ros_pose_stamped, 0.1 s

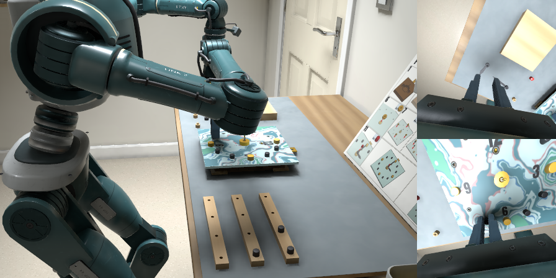R 338 47 60, 0 1 -100, 1 -100 -1, 10. L 374 371 121, 0 0 -100, 27 -96 0, 28. Base. Camera 218 -958 498, 9 91 -41, 99 -10 0
right_pose: {position: {x: 0.3375, y: 0.0471, z: 0.0601}, orientation: {x: -1.000, y: -0.005, z: 0.000, w: 0.004}}
right_gripper: {position: 0.0104}
left_pose: {position: {x: 0.3738, y: 0.3712, z: 0.1211}, orientation: {x: -0.991, y: -0.137, z: 0.000, w: 0.001}}
left_gripper: {position: 0.0277}
base: {forward: 0.0000, left: 0.0000, turn_left: 0.000}

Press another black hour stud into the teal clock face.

right_pose: {position: {x: 0.3375, y: 0.0471, z: 0.0551}, orientation: {x: -1.000, y: -0.006, z: -0.001, w: 0.004}}
right_gripper: {position: 0.0077}
base: {forward: 0.0001, left: -0.0001, turn_left: 0.000}
